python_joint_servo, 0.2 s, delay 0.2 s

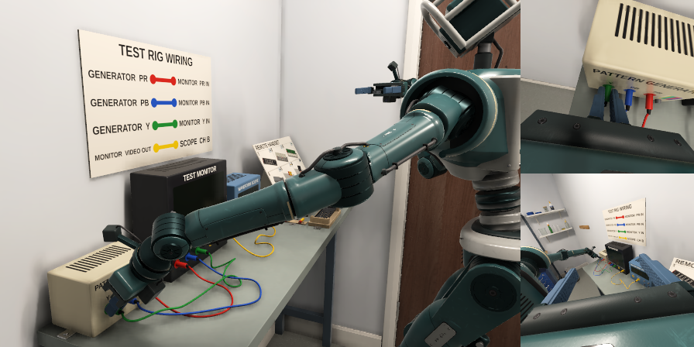R joints 35 29 16 125 -74 84 -15, 380 -169 466, 28 96 -7, 96 -28 0, 110. L joints 29 69 -36 36 -70 38 138, 454 752 50, 62 17 -76, 27 -96 0, 11. Torso joints 410. Base. Camera -155 1065 427, 63 -75 -19, -77 -64 1
right.servo_j([0.617, 0.513, 0.272, 2.189, -1.292, 1.468, -0.255])
right.gripper.move(0.110)
left.servo_j([0.503, 1.196, -0.624, 0.627, -1.222, 0.659, 2.406])
left.gripper.move(0.011)
torso.move(0.410)
base.move(0.000, 0.000, 0.000)

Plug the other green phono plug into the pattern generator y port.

left.gripper.move(0.032)
